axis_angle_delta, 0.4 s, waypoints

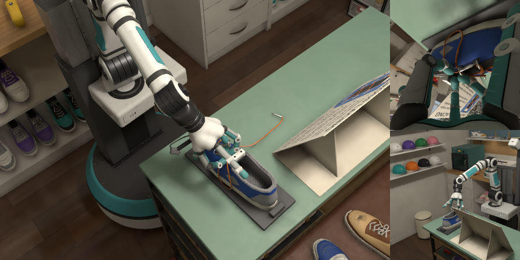R 634 -11 115, 50 27 -82, -19 96 20, 12, tips 0 -14 133, 113 -37 129, 8 11 132, -8 11 132, -113 -37 129. Base. Camera 1087 -420 1114, -48 33 -81, 66 75 -8

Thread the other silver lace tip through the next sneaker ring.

position: 0.0 0.2 0.0; gripper: 1.2; thumb: 0.0 0.0 0.0; index: 0.0 0.0 0.0; middle: 0.1 0.1 0.0; ring: 0.0 0.0 0.0; little: 0.1 0.0 0.1
base: 0.0 0.0 0.0
